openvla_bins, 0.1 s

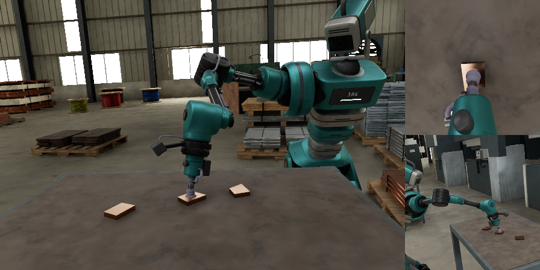R -29 142 668, -12 99 -3, -73 -7 68, 40. Camera 1127, -5 -98 -20

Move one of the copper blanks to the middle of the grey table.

128 128 128 128 128 128 255
